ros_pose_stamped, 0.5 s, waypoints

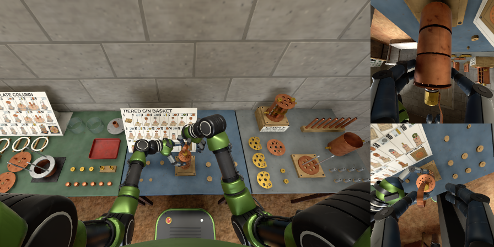R 427 -28 277, 1 0 -100, -33 -94 0, 54, tips 0 -37 146, 12 34 147, -12 34 146. L 420 1 150, -29 -82 -50, 94 -33 0, 58, tips 0 40 145, 12 -37 146, -12 -35 146. Base. Head 0 58. Camera 102 0 1000, 53 0 -85, 0 -100 0
right_pose: {position: {x: 0.4273, y: -0.0276, z: 0.2773}, orientation: {x: -0.986, y: 0.169, z: -0.002, w: 0.001}}
right_gripper: {position: 0.0538}
right_thumb: {thumb_x: 0.0000, thumb_y: -0.0373, thumb_z: 0.1459}
right_index: {index_x: 0.0115, index_y: 0.0336, index_z: 0.1466}
right_middle: {middle_x: -0.0115, middle_y: 0.0336, middle_z: 0.1464}
left_pose: {position: {x: 0.4197, y: 0.0012, z: 0.1502}, orientation: {x: 0.708, y: 0.499, z: -0.407, w: 0.290}}
left_gripper: {position: 0.0583}
left_thumb: {thumb_x: 0.0000, thumb_y: 0.0395, thumb_z: 0.1450}
left_index: {index_x: 0.0115, index_y: -0.0369, index_z: 0.1463}
left_middle: {middle_x: -0.0115, middle_y: -0.0348, middle_z: 0.1460}
base: {forward: 0.0000, left: 0.0000, turn_left: 0.000}
head: {pan: -0.001, tilt: 1.013}

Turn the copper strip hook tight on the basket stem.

right_pose: {position: {x: 0.3936, y: -0.0463, z: 0.2765}, orientation: {x: -0.985, y: 0.170, z: -0.003, w: 0.000}}
right_gripper: {position: 0.0520}
right_thumb: {thumb_x: 0.0000, thumb_y: -0.0350, thumb_z: 0.1447}
right_index: {index_x: 0.0115, index_y: 0.0337, index_z: 0.1466}
right_middle: {middle_x: -0.0115, middle_y: 0.0339, middle_z: 0.1464}
left_pose: {position: {x: 0.4192, y: 0.0018, z: 0.1493}, orientation: {x: 0.708, y: 0.499, z: -0.407, w: 0.290}}
left_gripper: {position: 0.0433}
left_thumb: {thumb_x: 0.0000, thumb_y: 0.0126, thumb_z: 0.1394}
left_index: {index_x: 0.0115, index_y: -0.0137, index_z: 0.1414}
left_middle: {middle_x: -0.0115, middle_y: -0.0128, middle_z: 0.1405}
base: {forward: 0.0001, left: -0.0001, turn_left: 0.000}
